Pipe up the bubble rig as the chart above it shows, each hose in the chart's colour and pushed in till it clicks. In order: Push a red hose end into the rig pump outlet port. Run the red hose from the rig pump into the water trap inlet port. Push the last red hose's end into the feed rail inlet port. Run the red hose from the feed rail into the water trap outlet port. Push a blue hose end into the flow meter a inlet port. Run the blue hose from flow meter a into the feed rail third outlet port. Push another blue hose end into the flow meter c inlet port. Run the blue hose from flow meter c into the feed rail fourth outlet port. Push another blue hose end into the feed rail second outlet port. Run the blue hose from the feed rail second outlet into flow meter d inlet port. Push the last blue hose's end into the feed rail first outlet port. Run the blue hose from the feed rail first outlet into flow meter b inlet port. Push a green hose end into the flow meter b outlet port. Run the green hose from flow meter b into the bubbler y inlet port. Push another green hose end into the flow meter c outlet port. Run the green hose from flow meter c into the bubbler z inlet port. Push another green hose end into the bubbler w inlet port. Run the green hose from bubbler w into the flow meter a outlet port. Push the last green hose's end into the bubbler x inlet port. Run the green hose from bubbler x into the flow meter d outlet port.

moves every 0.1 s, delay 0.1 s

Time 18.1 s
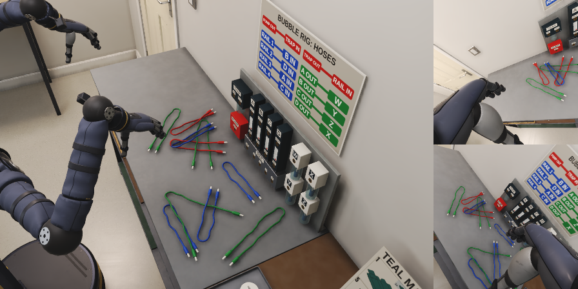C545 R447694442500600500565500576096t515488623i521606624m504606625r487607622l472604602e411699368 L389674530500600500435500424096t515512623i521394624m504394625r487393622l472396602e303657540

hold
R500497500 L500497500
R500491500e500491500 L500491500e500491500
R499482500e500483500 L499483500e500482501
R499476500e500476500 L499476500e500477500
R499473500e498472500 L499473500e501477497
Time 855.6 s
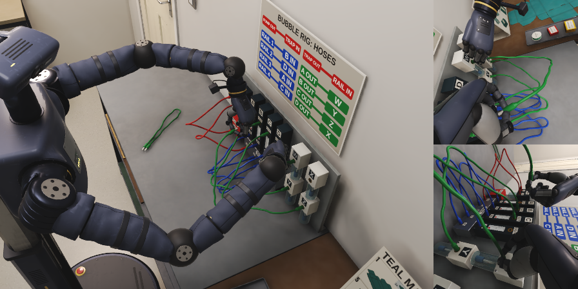C545 R558726452566568532456500590000t515536624i516558625m506544570r490541560l478540556e481715369 L517721482471595506431474568000t517464606i519444608m507455563r490457556l478458551e442672524

R495492497t500493501i499507501m500500502r500499504l500500502
R490484494t500498500i500502500r500500502
R482478491i500499500m500500502
R473475487m500500502l501500501
R464476484
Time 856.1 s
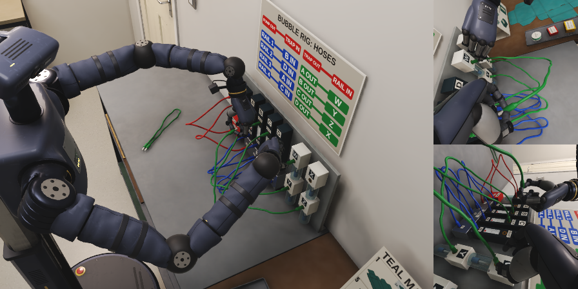C545 R552719449566568532456500590012t515528624i515566626m506544573r490540566l478540559e480715365 L517721481471595506431474568000t517464606i519444608m507455563r490457556l478458551e442672523

R460479481
R462486482l500499501
R468493485
R477498489
R486500493
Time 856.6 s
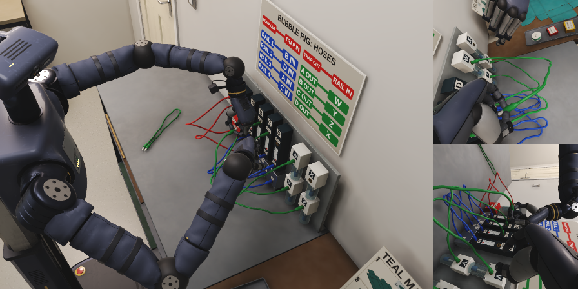C545 R533711439566568532457500590012t515528624i515566626m506543574r490540566l478539560e475718349 L517721481471595506431474568000t517464606i519444608m507455563r490457556l478458551e442672523

R493500497
hold
hold
hold
R495500506 L497500502500501499500
R489500512 L493501505499503497500
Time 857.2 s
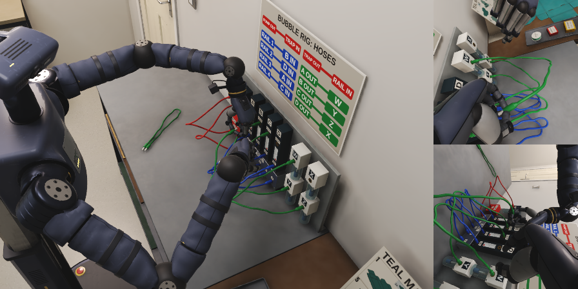C545 R531711438566568532457500590012t515528624i515566626m506543574r490540566l478539560e474718348 L517721481471595506431475568000t517464606i519444608m507455563r490457556l478458551e442672524

R482500521500499500500 L487502509497507494500
R477500528500498500500 L483503513496509492500e480504528
R470500535 L479504516494511491500
R466500539500498500500 L476504517493512490500
R465500541500498500500 L478504515494511491500
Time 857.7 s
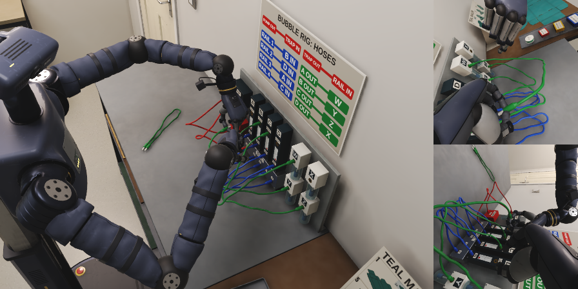C545 R519712452565568533455500589012t515528624i515566626m506543574r490540566l478539560e475721357 L509723487485599503440488579000t517464606i519444608m507455563r490457556l478458551e430676539

R465500542500498500500 L482503513495509493500
R464500542500498500500 L488502509496507496500
R466501540500498500500 L492502505497505497500
R470501534500498500500
R476500527 L499500500
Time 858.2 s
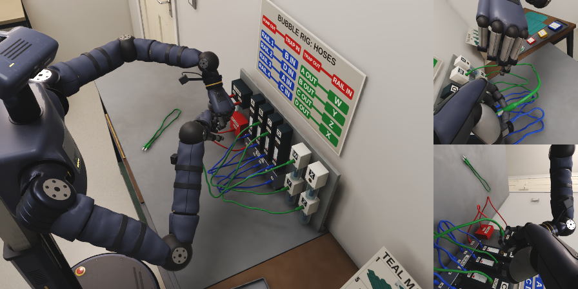C545 R502712472564568535452500588012t515528624i515566626m506543574r490540566l478539560e476722372 L503724492495600497450500587000t517464606i519444608m507455563r490457556l478458551e422680545

R483499519
R489500512500499500500
R494500506
L500500500
hold
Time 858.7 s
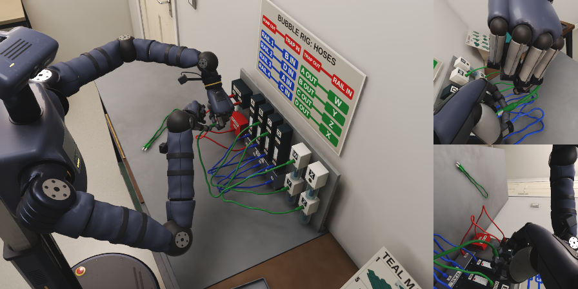C545 R493712482564568536450501587012t515528624i515566626m506543574r490540566l478539560e476722381 L502724492496600497450500587000t517464606i519444608m507455563r490457556l478458551e422680546

hold
R501503504501500499500
R502506508
R504510514502500497500
R506513517502500496500e498502503
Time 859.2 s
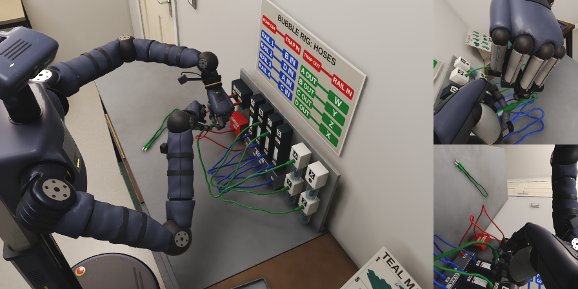C545 R494714484564567537450500587012t515528624i515566626m506543574r490540566l478539560e475723381 L502724492496600497450500587000t517464606i519444608m507455563r490457556l478458551e422680546

R506516515502500497500e502497499
R507514509e502498497
R505511504
R503507502
hold
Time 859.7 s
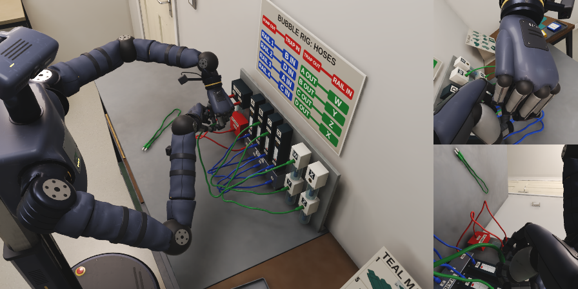C545 R497720490567564538450500587012t515528624i515566626m506543574r490540566l478539560e475723382 L502724492496600497450500587000t517464606i519444608m507455563r490457556l478458551e422680546

hold
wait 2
Rt500504500i500495500
R499499499t500505500i500494500
Rt500505500i501494500
Rt500505500i501494500
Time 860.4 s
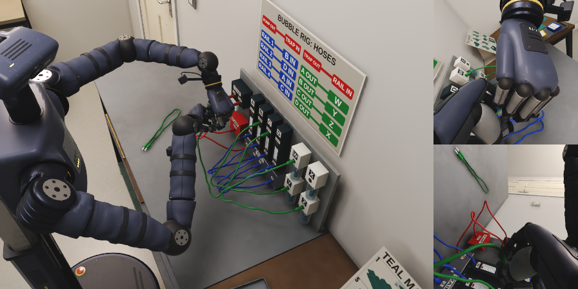C545 R497721490567564538450500587007t515531624i515562626m506544574r490540566l478539560e475724382 L502724492496600497450500587000t517464606i519444608m507455563r490457556l478458551e422680546

Rt500505500i501494500
Rt500501500i501494500
Rt500504498i500495498l501500499
Rt501509497i501491496m500500498r500500497l501501498
Rt501512496i502489495m500500497l501500497
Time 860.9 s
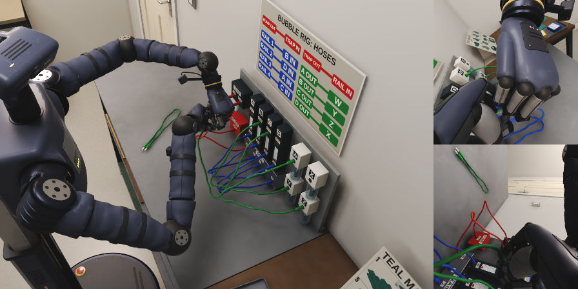C545 R497721490567564538450500587002t515533624i516556626m506544574r490540566l479539559e475724382 L502724492496600497450500587000t517464606i519444608m507455563r490457556l478458551e422680545

Rm500500497r500500497l501500497
Rm500500497r500500497
Rt501514496i502487495m500500497r500500497l500500498
Rt503523491i504478490m500500497r500500497l500500498
Rt503528489i505473487m500500497r500500497l500500498
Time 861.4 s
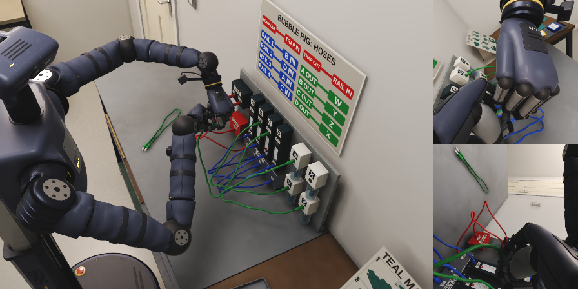C545 R497721490567564538450500587000t515535624i516556626m506544569r490540561l479539556e475724382 L502724492496600497450500587000t517464606i519444608m507455563r490457556l478458551e422680546

Rt503528488m500500497r500501497l500501498
Rm500500497l500501498
Rt504527488m500500497r500501498
hold
Ri506473486m500501498r500501499l500501499 Lt501489494i502511494
Lt500496498i501504498
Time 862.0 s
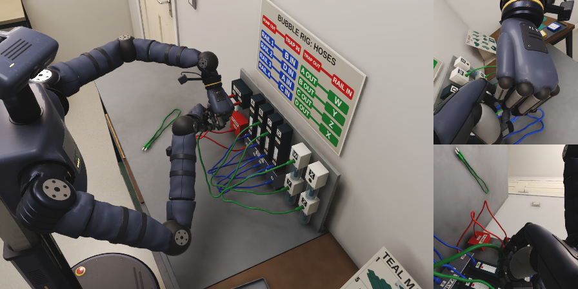C545 R497721490567564538450500587000t515536624i516556626m506544564r490541557l479540552e475724382 L502724492496600497450500587000t517464606i519444608m507455563r490457556l478458551e422680546

Lt500501500i500499500
Rr499501499l500501499 Lt500502500i500498500
Lt500503500i499497500
Lt500504500i499496500
Lt500508500i499492499m500501505r500502503l501502502
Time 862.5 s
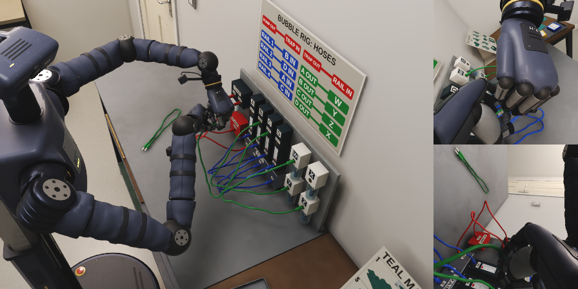C545 R497721490567564538450500587000t515536624i516556625m506545563r490542556l478542551e475724382 L502724492496600497450500587004t517467606i518441608m507455563r490457556l478458551e422680546

Lt500505500m500502507r500501503l500501503
Lt500501500i500497500m500502507r500502506l501502506
Lm499500506r500501504l500501503
Lm499500504
Lm500500503r500500502l500500502
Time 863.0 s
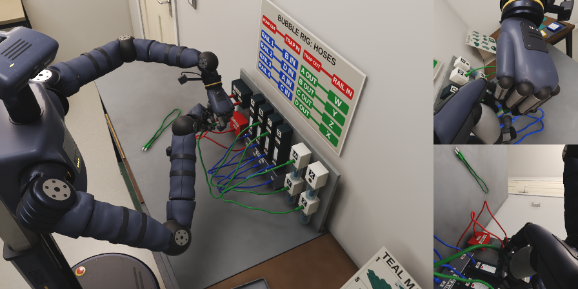C545 R497721490567564538450500587000t515536624i516556625m506545563r490542556l478542551e475724382 L502724492496600497450500587011t517472606i518434608m506457572r490459562l478461556e422680546

L500499500
L501493501r500500502
L503486502r500500502l501500502
L503478506501500499500
L501473513502500498500
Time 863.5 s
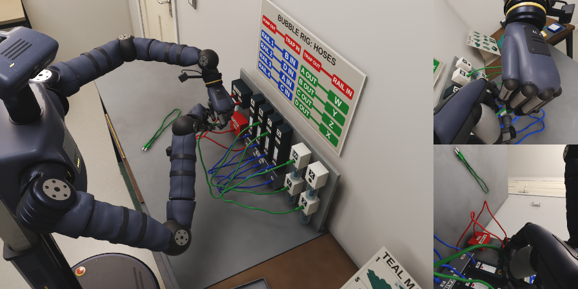C545 R497721490567564538450500587000t515536624i516556625m506545563r490542556l478542551e475724382 L503721493496600497450500587011t517471606i518434608m506457574r490459565l479461558e423679545

L490478526503500495500e481488514
R500500501 L479487538504500492500e465493524
R502502505 L475491545505500489500e458498526
R506504510499501500500 L477492546504500488500e456501523
R513506515499502501500 L488491543502501486500e461504518
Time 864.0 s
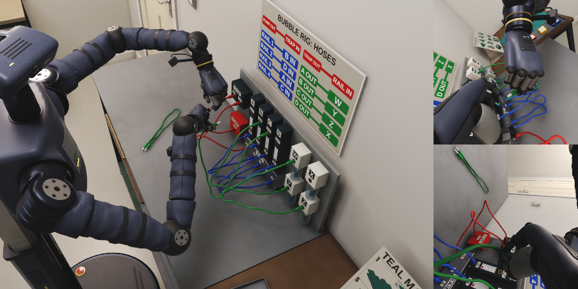C545 R497721491567564538450500587000t515536624i516556625m506545563r490542556l478542551e475723382 L497712508507600503450501587011t517471606i518434608m507457574r490459566l479461559e410675553

R518508519499503502500 L500491539500501483500e469506513
R523510525499503503500 L509491534498501483500
R527512528499503502500 L514491531496501483500
R530512528499503502500 L516491529496500483500
R531510526 L516492528496499483500
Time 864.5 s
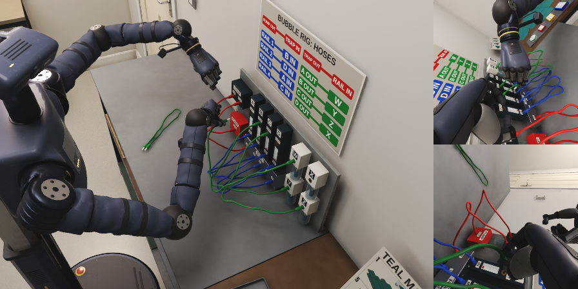C545 R508726502566567534455500589000t515536624i516556625m506545563r490542556l478542551e475720393 L498706528536593502454516587011t517471606i518434608m507457574r490459566l479461559e395678559

R529506520500501501500 L514492524496499485500
R524504514e503483515 L512494519496499488500
R518502509e505484509 L508495513498499491500
R513500505e504488505 L505497508499499494500
Re502494502
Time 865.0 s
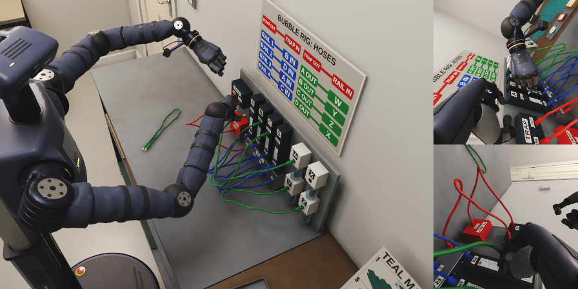C545 R521730512566569532456500590000t515536624i516556625m506545563r490542556l478542551e476712404 L506703540558581497459533585011t517471606i518434608m507457574r490459566l479461559e393683560

R501499500 L501499501
hold
L500500499
R500500500
hold
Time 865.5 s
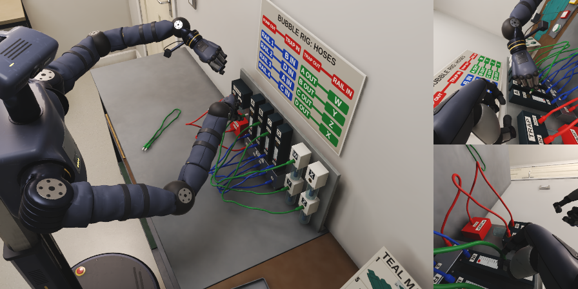C545 R523730513566568532456500590000t515536624i516556625m506545563r490542556l478542551e477710404 L506702541560580497459534585011t517471606i518434608m507457574r490459566l479461559e393684560

R501500501
R503501502e502495501
R506501502e503492501
R507500502e503491502
R506500502e503492502
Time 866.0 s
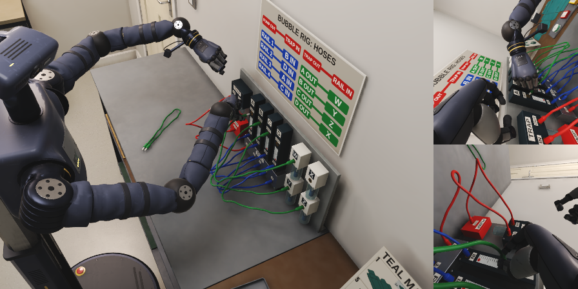C545 R525730514566568532456500590000t515536624i516556625m506545563r490542556l478542551e477707405 L506702541560580497459534585011t517471606i518434608m507457574r490459566l479461559e393684560

R504500502e503492502
R503500502e502493501
R503499501e502493501
R502499501e503493500
R502500500e503494500
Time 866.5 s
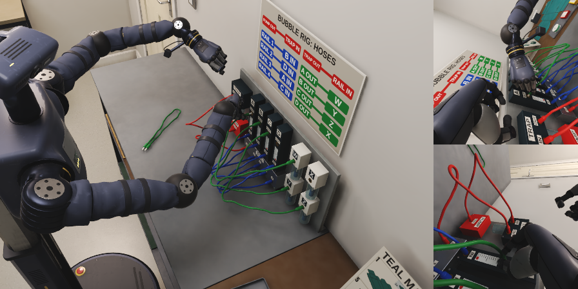C545 R527730515566568532456500590000t515536624i516556625m506545563r490542556l478542551e479704406 L506702541560580497459534585011t517471606i518434608m507457574r490459566l479461559e393684560

R502500500e502496500
hold
hold
hold
R501499501t506532485i507469483r500501500
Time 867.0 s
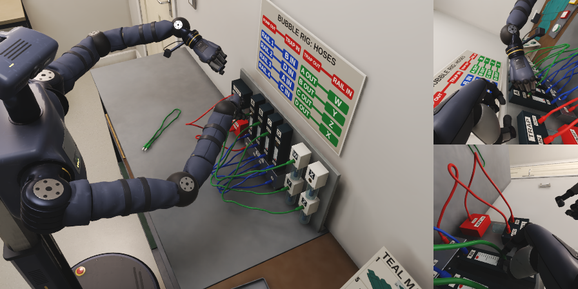C545 R527730515566568532456500590000t515536624i516556625m506545563r490542556l478542551e479702405 L506702541560580497459534585011t517471606i518434608m507457574r490459566l479461559e393684560

R501499502t506533484i507468482e501494501
R503499502e502491501
R504500501e502492501
R505500501e502493502
R507500501e501493502
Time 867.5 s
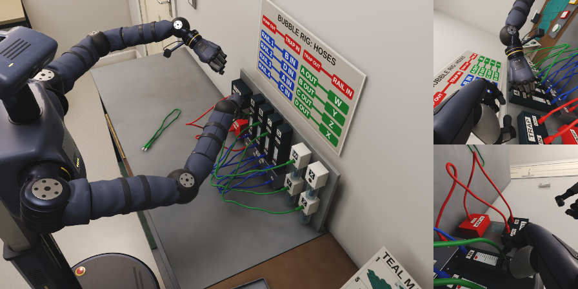C545 R528730515566568532456500590000t517536624i516555625m506545563r490543556l478542551e480700406 L506702541560580497459534585011t517471606i518434608m507457574r490459566l479461559e393684560

R507500501e501494503
R507500501e501493503
hold
hold
hold
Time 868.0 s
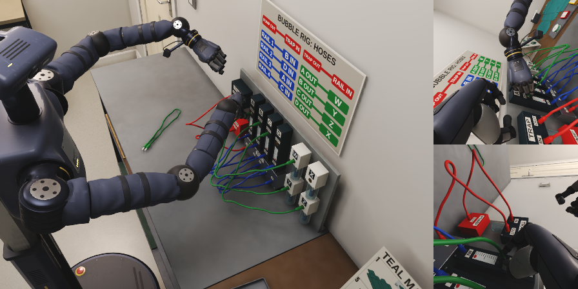C545 R529729516565568532456500590000t517536624i516555625m506545563r490543556l478542551e481697407 L506702541560580497459534585011t517471606i518434608m507457574r490459566l479461559e393684560

Rt502533484
R505501500t501526489i505475488
R503501500t500509497i501491497
R500501500t500499500i500501500
R500501499t500498500i500502500
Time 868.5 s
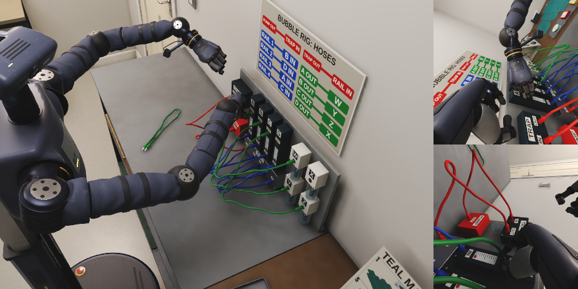C545 R529730516566568532456500590001t517535624i516556626m506545563r490543556l478542551e481697406 L506702541560580497459534585011t517471606i518434608m507457574r490459566l479461559e393684560

R500501499t501498500i500503500
Rt500497500i499504500
R498499500t499495500i499507500m500498503r500498503l501498504
R496496499t498497500m500499504r500497504l500499503
R495492497m500499508r500498507l501498506
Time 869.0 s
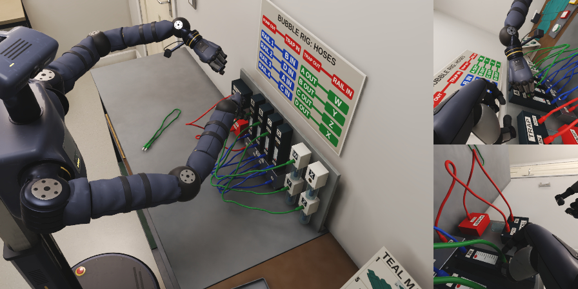C545 R528730516566568532456500590009t517529624i515563626m507544565r490542558l478541553e481697406 L506702541560580497459534585011t517471606i518434608m507457574r490459566l479461559e393684560

R495490496i500501500l500499503
R495490496t499500500m500500503r500500504l500500503
Rm500500502l500500502
R499498499m500500502r500500502l501499502
R500500500l501500501
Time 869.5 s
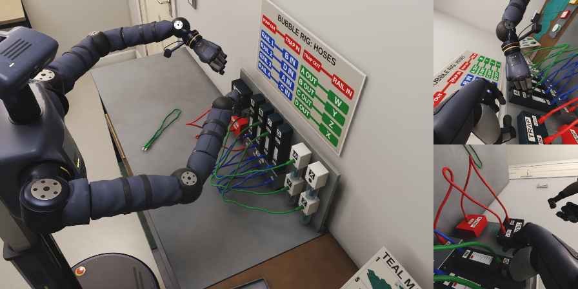C545 R526726514566568532456500590011t515529624i515565626m507543572r490540565l478539558e482696403 L506702541560580497459534585011t517471606i518434608m507457574r490459566l479461559e393684560

Rm500500502r500500501l501500501
Rt500501500i500498500
R501505500t500506499i500494499m500501500
R501510500t500501500i500498500m499501501
R501511500
R501508501i500502500
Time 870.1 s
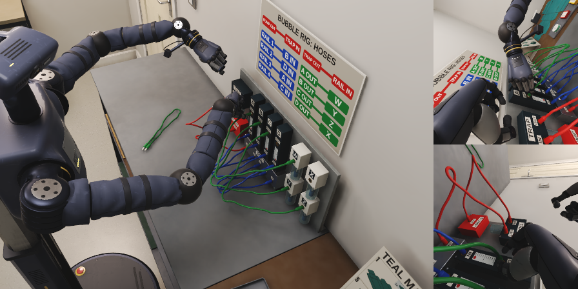C545 R526728514566568532456500590007t515531624i515562625m506544574r490540566l479539559e482697403 L506702541560580497459534585011t517471606i518434608m507457574r490459566l479461559e393684560

R500505501
hold
hold
hold
R500499499t500505500i500496500
R499499498
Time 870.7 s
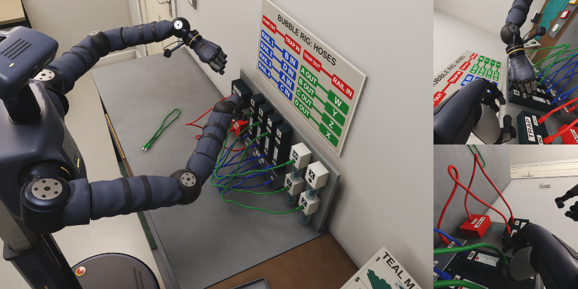C545 R526730515566568532456500590008t515530624i516563625m506544575r490540566l479539559e481698404 L506702541560580497459534585011t517471606i518434608m507457574r490459566l479461559e393684560

Rt500505500i500496500
Rt500505500i500496500
Rt500505500i501496500
Rt500500499i501495500
Rt500499499
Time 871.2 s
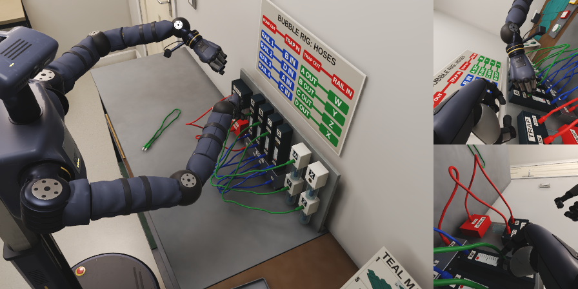C545 R526730514566568532456500590000t515536625i516557626m506544575r490540566l479539559e482698403 L506702541560580497459534585011t517471606i518434608m507457574r490459566l479461559e393684560

Rt500506498i500496498m500500499
Rt500509498i500495497m501500497r500500497l500500498
Rt500508499i500496498
Rm500500497r500500497l500500497
Rm500500497r500500497
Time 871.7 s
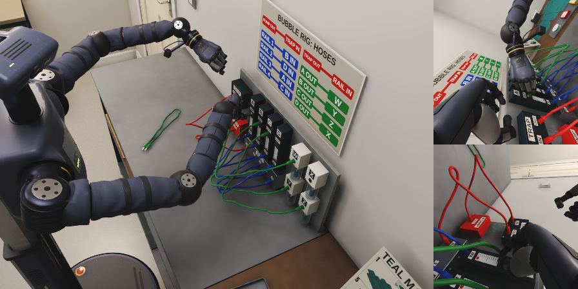C545 R526730514566568532456500590000t515538624i516557625m507544572r490540563l479539557e482698403 L506702541560580497459534585011t517471606i518434608m507457574r490459566l479461559e393684560

Ri501494498m500500497l501501498
Rm500500497r500501498
Rt500506498i501493498m500500497r500501498l500501498
hold
Rt501509497i502490497r500501498
R502500501t502518493i503482493
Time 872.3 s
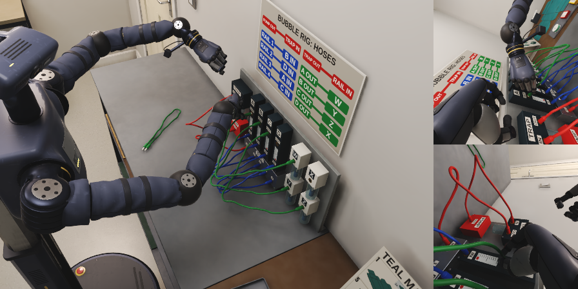C545 R526730514566568532456500590000t515538624i516557626m506544567r490541560l478541554e482698403 L506702541560580497459534585011t517471606i518434608m507457574r490459566l479461559e393684560

R504500501t503527488i505474487m500500498l500500499
R505500500t504530485i506471484m500500497r500501498l500501498
R506500501t504534482i507467481
R507501501t505537479i508464478
Rt505539477i508462476m500501499r499501499
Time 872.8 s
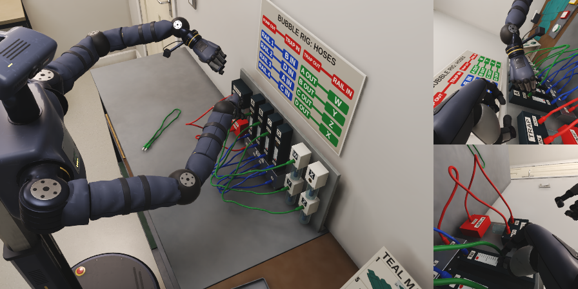C545 R526730514565569532456500590000t516539624i516556625m507544564r490542557l478541552e481698404 L506702541560580497459534585011t517471606i518434608m507457574r490459566l479461559e393684560

R507501500l500500499
hold
R507501501m500500499r500500499
hold
hold
R508501501
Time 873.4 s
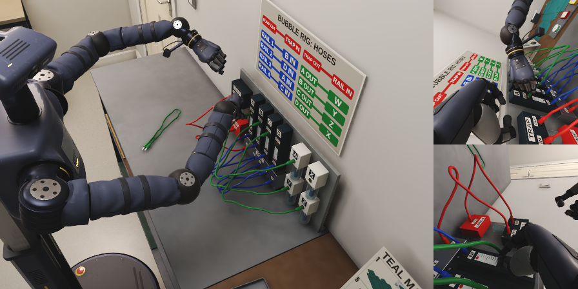C545 R527730514565569532456500590000t516540624i517556625m507545563r490543556l478541551e481698404 L506702541560580497459534585011t517471606i518434608m507457574r490459566l479461559e393684560

hold
hold
R510501500
R512500500
R513500500
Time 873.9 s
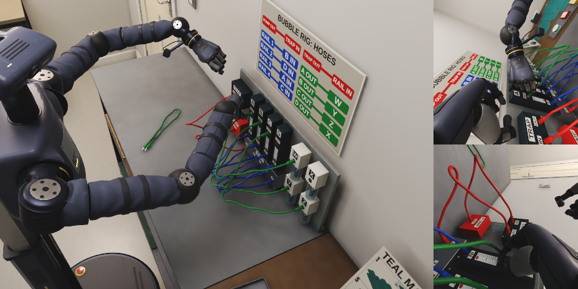C545 R527730514565569532456500590000t516540624i517556625m507545563r490543556l478541551e481698404 L506702541560580497459534585011t517471606i518434608m507457574r490459566l479461559e393684560

R514501500
R514502501
R515502500
R516501500
R517502500e500493503
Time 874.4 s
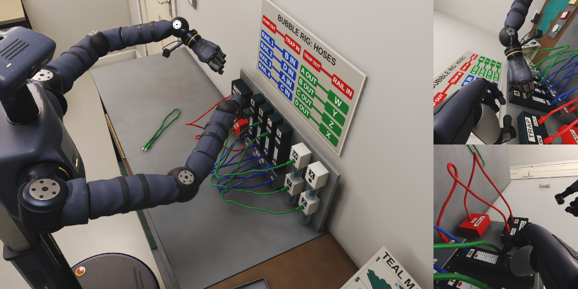C545 R528729515565569533455500589000t516540624i517556625m507545563r490543556l478541551e481697406 L505701541560580497459534585011t517471606i518434608m507457574r490459566l479461559e393684560

R517502500
hold
hold
R510502499t504535481i507465479m500500501r500500501l500500501
R504502498t501518492i503481491m500498503r500499502l501498502
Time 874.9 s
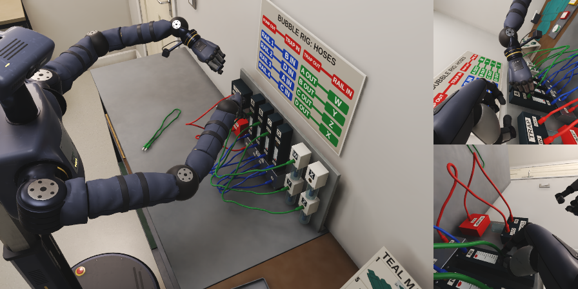C545 R528729515565569533455500589000t516540624i517556625m507545563r490543556l478541551e481696405 L505701541560580497459534585011t517471606i518434608m507457574r490459566l479461559e393684560

R502502498t499497499i499501498m500499506r500498505l501498505
R501502498t499489501i498509500m500499506r500498508l501498507
Rt499487501i498510500m500500505
R499498499t499490501i498509501r500499505
R495492498t500497500i499503500m500500502r500500502l500500502
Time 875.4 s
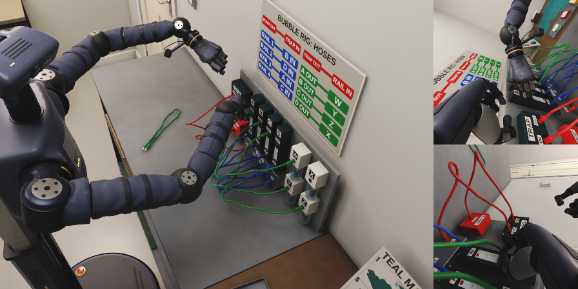C545 R529730514566568532456500590008t515531624i516564625m507544570r490541564l478539558e482696403 L507702541560580497459534585011t517471606i518434608m507457574r490459566l479461559e393684560

R490484495i500499500m500500502r500500501
R482478491m499500502
R473475487m499500502
R465476483m500500502
R460479480
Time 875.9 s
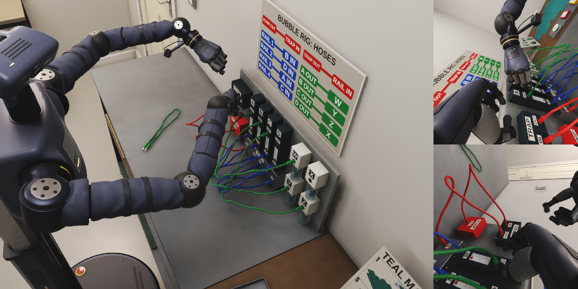C545 R519720510566568532456500590012t515528624i515566625m506543573r490540566l478539560e486693395 L506702541560580497459534585011t517471606i518434608m507457574r490459566l479461559e393684560

R462486482e505498479
R468493485e504497484
R478498490e502500490
R486500493
R493500496
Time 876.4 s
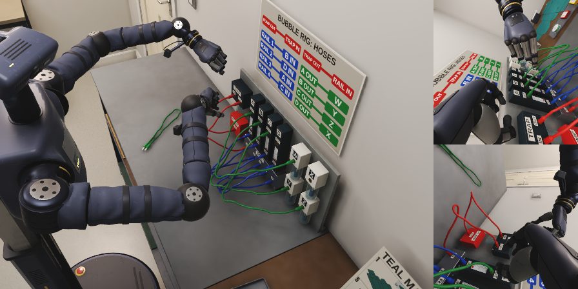C545 R503715502566568532456500590012t515528624i515566625m507543574r490540566l478539560e488693387 L506702541560580497459534585011t517471606i518434608m507457574r490459566l479461559e393684560

hold
hold
hold
R492503497500501500500 L496503500500503501500
R483507491500502500500 L492506500500507502500
